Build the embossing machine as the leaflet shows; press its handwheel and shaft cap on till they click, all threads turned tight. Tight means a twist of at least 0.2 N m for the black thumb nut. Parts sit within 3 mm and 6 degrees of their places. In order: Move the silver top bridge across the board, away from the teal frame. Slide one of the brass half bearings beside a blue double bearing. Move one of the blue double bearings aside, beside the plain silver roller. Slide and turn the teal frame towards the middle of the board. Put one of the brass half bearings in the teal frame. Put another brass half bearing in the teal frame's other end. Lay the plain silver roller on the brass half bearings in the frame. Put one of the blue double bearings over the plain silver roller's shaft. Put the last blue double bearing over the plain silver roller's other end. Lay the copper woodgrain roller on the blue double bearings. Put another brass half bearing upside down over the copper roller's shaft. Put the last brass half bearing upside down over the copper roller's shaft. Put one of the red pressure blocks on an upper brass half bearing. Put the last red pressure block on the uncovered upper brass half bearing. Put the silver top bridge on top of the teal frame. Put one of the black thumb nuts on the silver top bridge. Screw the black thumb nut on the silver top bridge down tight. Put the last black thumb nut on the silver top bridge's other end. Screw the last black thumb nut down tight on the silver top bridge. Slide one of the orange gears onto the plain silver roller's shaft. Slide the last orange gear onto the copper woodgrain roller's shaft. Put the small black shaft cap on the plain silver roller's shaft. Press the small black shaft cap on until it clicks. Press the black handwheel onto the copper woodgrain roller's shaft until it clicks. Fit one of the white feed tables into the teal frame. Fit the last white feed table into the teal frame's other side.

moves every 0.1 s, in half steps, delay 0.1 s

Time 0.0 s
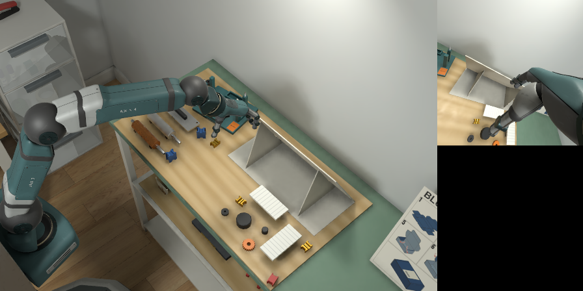C552 R508783486500600500594500534096t515488623i521606624m504606625e399726443

hold
R500496500
R500488500e500488500
R500474500e500472500
R500462500e500460500
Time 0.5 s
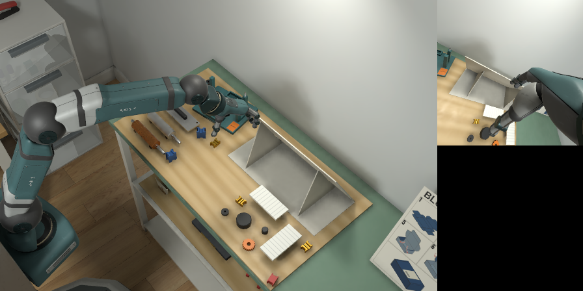C552 R508781486500600500594500534096t515488623i521606624m504606625e399725443

R500452500e500458500
R500446500e500458500
R500450500e500458500
R500456500e500458500
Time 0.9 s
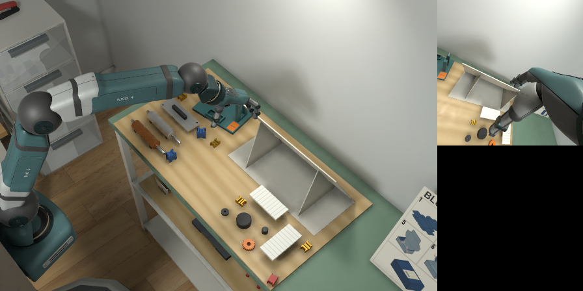C552 R508771486500600500594500534096t515488623i521606624m504606625e399717443

R500460500e500458500
R500462500e500458500
R500460500e500458500
R500458500e500458500
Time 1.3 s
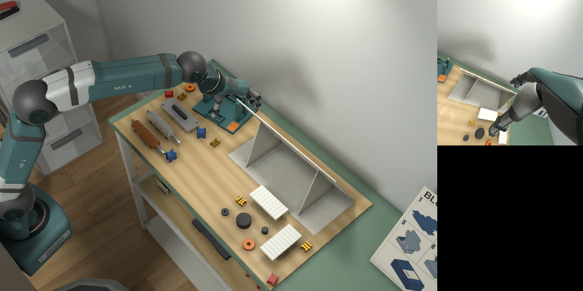C552 R508762486500600500594500534096t515488623i521606624m504606625e399708443

R500458500e500458500
R500458500e500458500
R500460500e500458500
R500458500e500458500
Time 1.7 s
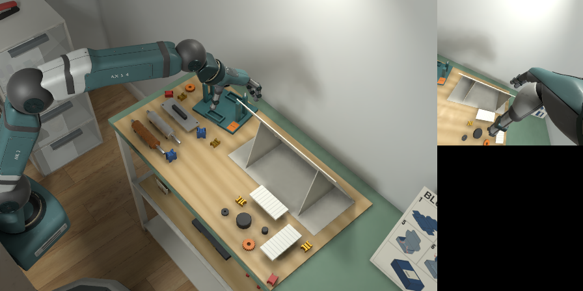C552 R508753486500600500594500534096t515488623i521606624m504606625e399699443

R500458500e500458500
R500460500e500458500
R500470500e500458500
R500482500e500468500
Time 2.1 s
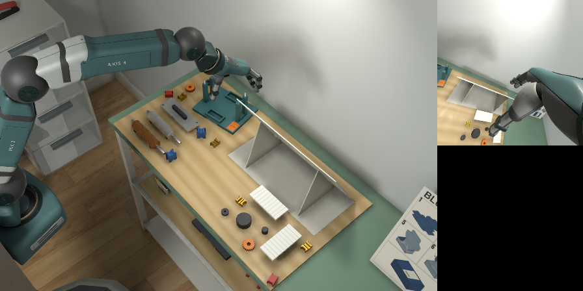C552 R508744486500600500594500534096t515488623i521606624m504606625e399690443

hold
R500498500
hold
hold
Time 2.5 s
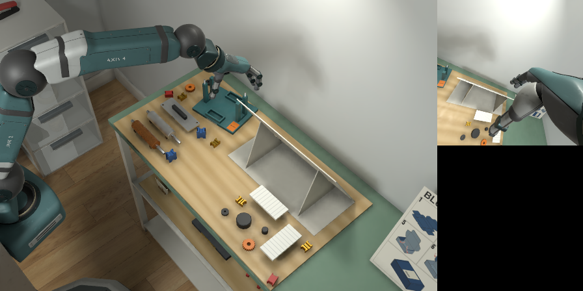C552 R508743486500600500594500534096t515488623i521606624m504606625e399686443

hold
B500500497
B500500487
B500500470
R502500498 B500500453
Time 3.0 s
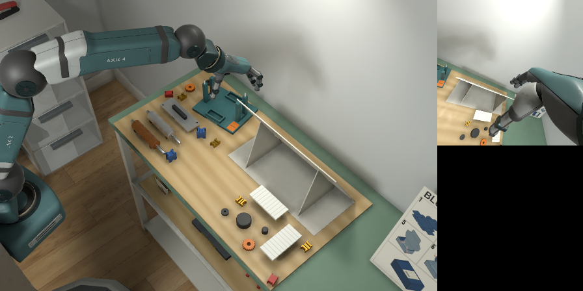C552 R509743484500600500595500533096t515488623i521606624m504606625e399686443

R501500496 B500500440
B500500433
B500500431
R500498500 B500500434
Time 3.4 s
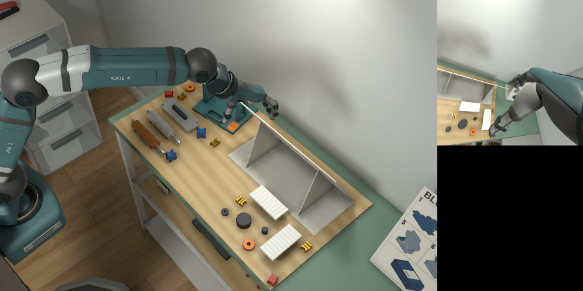C552 R518743458500600499599500517096t515488623i521606624m504606625e403686435

B500500442
B500500454
R500500500 B500500471
R498500502 B501500488
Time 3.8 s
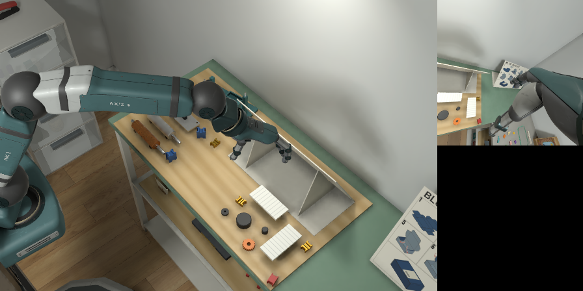C552 R522743429500600500600500500096t515488623i521606624m504606625e405686426

R499500504 B509500499
B523500502
B539500501
B551500500
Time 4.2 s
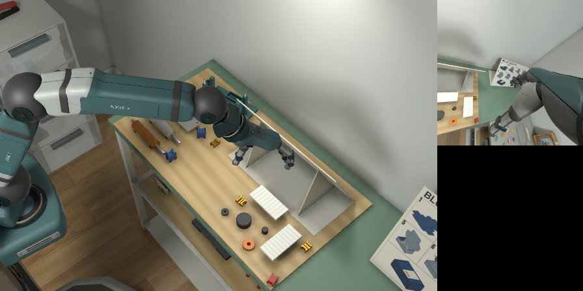C552 R525742428501600500600499498096t515488623i521606624m504606625e408686428

B557500500
B559500500
B554500500
B546500500
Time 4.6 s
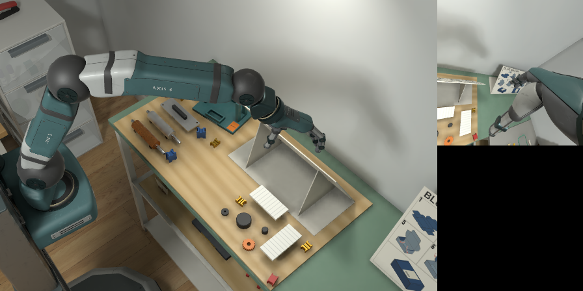C552 R545743441500600500600500498096t515488623i521606624m504606625e427686440

B534500500
B518500499
hold
hold
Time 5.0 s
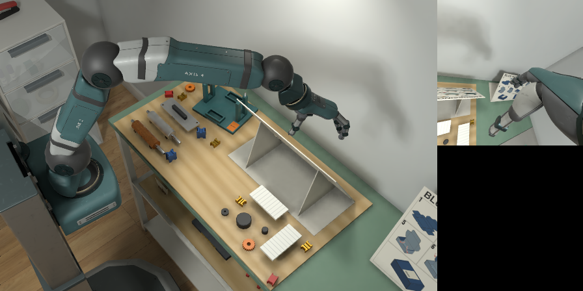C552 R558744449500600499600500498096t515488623i521606624m504606625e440686448

hold
hold
hold
hold
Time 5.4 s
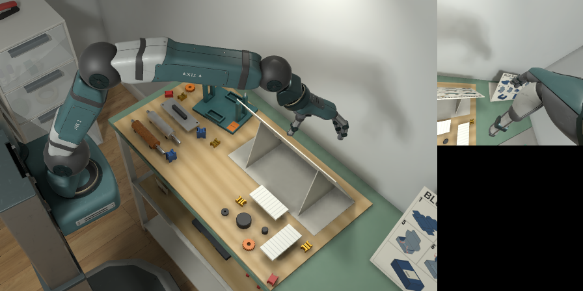C552 R557743448500600500600500498096t515488623i521606624m504606625e440686448

R498500500
R498504511505506505500
R495510521510512511500
R492516528514516514500
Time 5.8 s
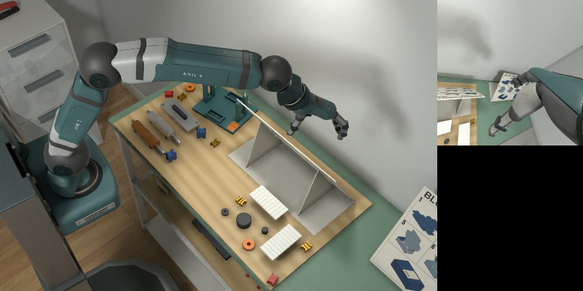C552 R557743449499600501600501496096t515488623i521606624m504606625e440686448

R491518534517520515500
R490520538517524519500
R490522540518526521500
R489522542515526520500
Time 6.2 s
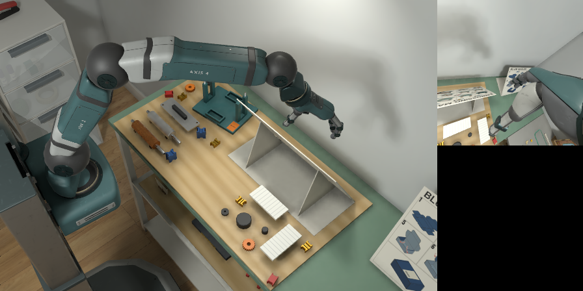C552 R555747456488598514598514483096t515488623i521606624m504606625e443688450

R489522542515526520500
R487522543513526520500
R489522542512526520500
R488522540510528521500
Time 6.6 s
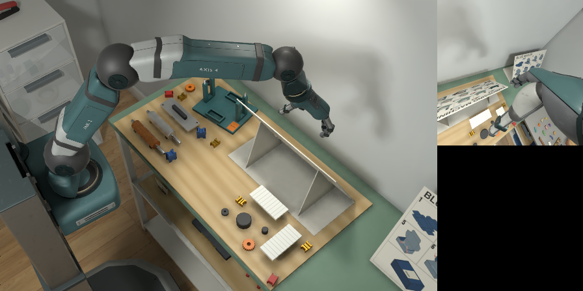C552 R552752466478594528589530467096t515488623i521606624m504606625e448690452

R489522542510528521500
R487524543508528521500
R489522542506528521500
R489522542504528522500
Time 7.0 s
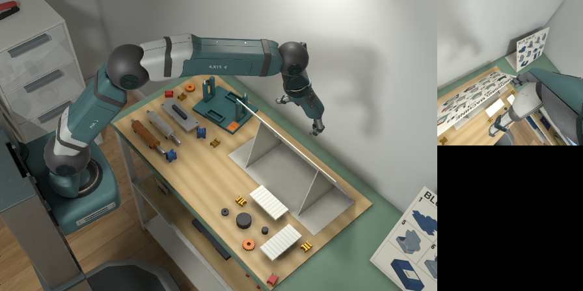C552 R549756475471588539575546453096t515488623i521606624m504606625e452694455

R487522543501526520500
R487522543501526518500
R488520538499526518500
R489516534499522516500
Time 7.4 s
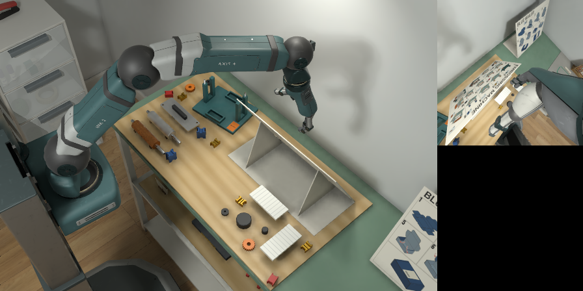C552 R547761484468582547557557440096t515488623i521606624m504606625e457698459

R492514526498516512500
R494508515499508506500
hold
hold
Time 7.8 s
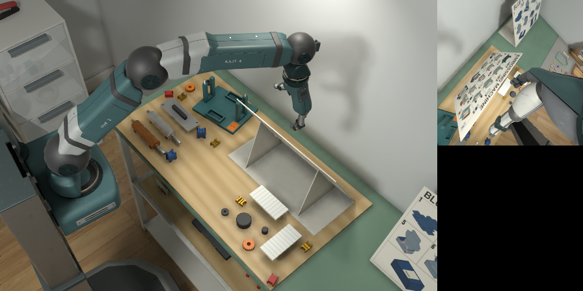C552 R545764490466580550544560433096t515488623i521606624m504606625e460701462

R502500498500500500500
hold
R500500500
hold
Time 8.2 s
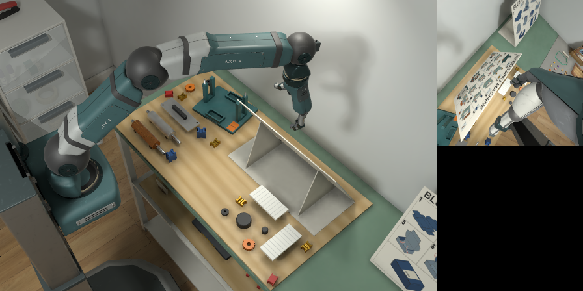C552 R545764490466580550544560433096t515488623i521606624m504606625e460701462

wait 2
Ri499500500m500493500
Ri497500500m500467494
Ri495500500m501445473
Ri495500500m502450457
Rm502473461
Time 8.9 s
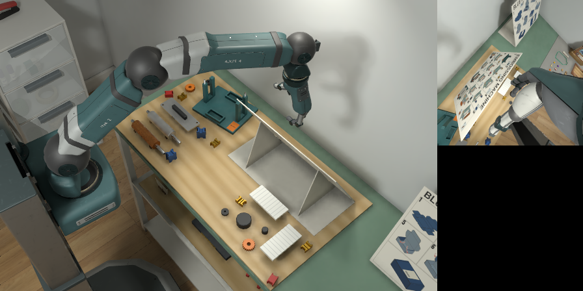C552 R545763490466580550544560433085t515488623i518605624m504570617e460701462

hold
hold
Rm500500495
hold
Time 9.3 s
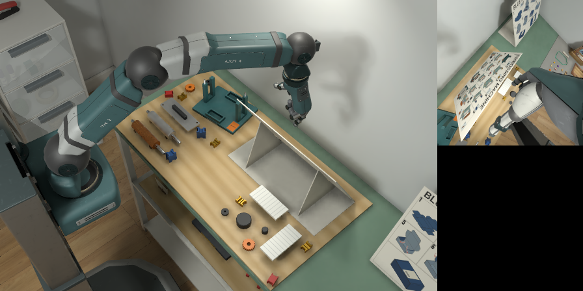C552 R545763490466580550544560433072t515488623i515605624m506543578e460701462

hold
R484500515501492496500t500511502i500483502
R467500532503484491500
R449498547502478489500t500514501i500486501
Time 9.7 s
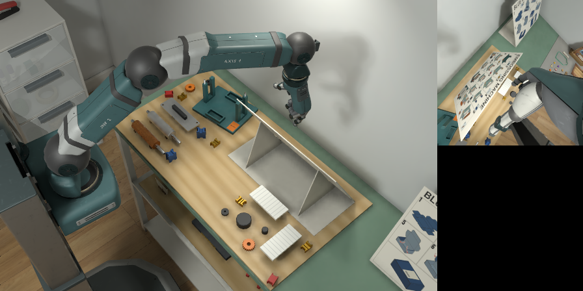C552 R544764491466580550546560434067t515490624i515601625m506544575e458700462

R442498556502474488500t500510500i500490500
R439498561504470485500t500509499i500490499
R437498561504468485500t500509499i500490499
R433498562504468485500t500510500i500488500
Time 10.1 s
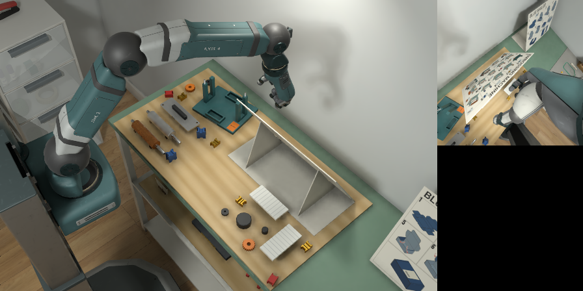C552 R533764502465582545562556446042t515506625i515582626m506544575e447691464

R434498564504468485500t500511500i500488500
R436498563504468485500t500510500i500491500
R438500563504466485500t500510500
R438500563504466485500t500503500i500499500
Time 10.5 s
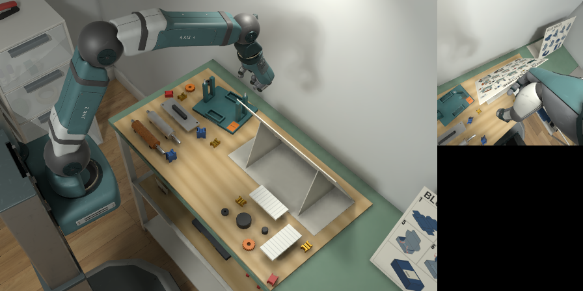C552 R519763515464585538579550464023t515518624i515569625m506544575e435685465

R437498561504468485500t500509498i501488497m500500498
R435498561506468485500t500504500i500499500m500500499
R435498561506468485500t500503500i500498500
R436498563506468485500t501516496i502487496m500500499
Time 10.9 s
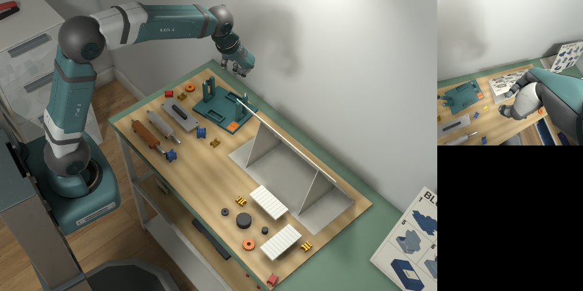C552 R506763527465588532590541486011t515527624i516561624m506544573e426682465

R437500561504468485500t499500500i500502500m500500501
R439504559504468487500t499497501i499507502
R441512559506470487500
R444530554506474487500t500497501i499504501
